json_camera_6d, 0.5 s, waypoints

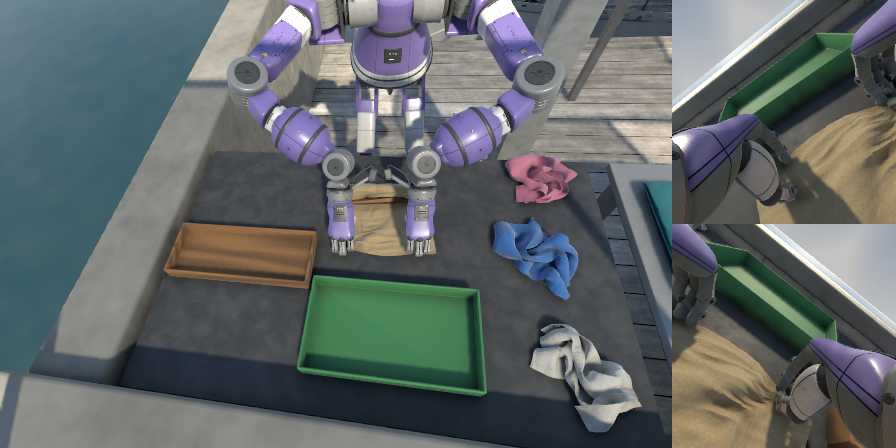R 35 51 950, 10 54 83, -7 84 -54, 1, tips 17 43 119, 21 58 122, 4 62 123, -13 62 122. L 200 49 927, 11 54 84, 7 -84 53, 26, tips 14 -26 125, 21 -67 125, 4 -67 125, -12 -66 122. Base. Camera 1647, -11 -52 -85
{"right": {"position": [0.035, 0.051, 0.950], "rotation": [0.992, 0.003, -0.125, -0.070, 0.841, -0.536], "gripper": 0.001, "thumb": [0.017, 0.043, 0.119], "index": [0.021, 0.058, 0.122], "middle": [0.004, 0.062, 0.123], "ring": [-0.013, 0.062, 0.122]}, "left": {"position": [0.200, 0.049, 0.927], "rotation": [-0.992, -0.002, 0.129, 0.071, -0.843, 0.534], "gripper": 0.026, "thumb": [0.014, -0.026, 0.125], "index": [0.021, -0.067, 0.125], "middle": [0.004, -0.067, 0.125], "ring": [-0.012, -0.066, 0.122]}, "base": [0.000, 0.000, 0.000]}

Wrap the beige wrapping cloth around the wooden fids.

{"right": {"position": [0.035, 0.053, 0.953], "rotation": [0.992, 0.003, -0.125, -0.070, 0.842, -0.535], "gripper": 0.007, "thumb": [0.015, 0.037, 0.123], "index": [0.021, 0.060, 0.125], "middle": [0.004, 0.060, 0.123], "ring": [-0.013, 0.058, 0.122]}, "left": {"position": [0.201, 0.052, 0.930], "rotation": [-0.992, -0.001, 0.129, 0.069, -0.846, 0.528], "gripper": 0.006, "thumb": [0.016, -0.038, 0.122], "index": [0.020, -0.060, 0.124], "middle": [0.004, -0.062, 0.125], "ring": [-0.012, -0.060, 0.122]}, "base": [0.000, 0.000, 0.000]}
